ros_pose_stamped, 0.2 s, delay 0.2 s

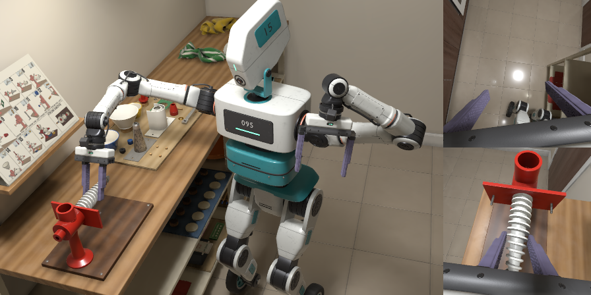R 607 -346 172, 46 15 -88, 25 -97 -4, 47. L 296 345 323, 30 0 -96, 48 -86 15, 128. Base. Camera 1448 822 1264, -67 -48 -56, -55 83 -7
right_pose: {position: {x: 0.6071, y: -0.3463, z: 0.1720}, orientation: {x: -0.961, y: -0.119, z: -0.244, w: 0.049}}
right_gripper: {position: 0.0475}
left_pose: {position: {x: 0.2960, y: 0.3448, z: 0.3234}, orientation: {x: 0.954, y: 0.259, z: 0.145, w: 0.038}}
left_gripper: {position: 0.1280}
base: {forward: 0.0000, left: 0.0000, turn_left: 0.000}

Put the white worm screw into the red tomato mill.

right_pose: {position: {x: 0.6460, y: -0.3367, z: 0.1726}, orientation: {x: -0.961, y: -0.119, z: -0.245, w: 0.049}}
right_gripper: {position: 0.0375}
left_pose: {position: {x: 0.2960, y: 0.3449, z: 0.3234}, orientation: {x: 0.954, y: 0.259, z: 0.145, w: 0.038}}
base: {forward: -0.0001, left: 0.0000, turn_left: 0.000}
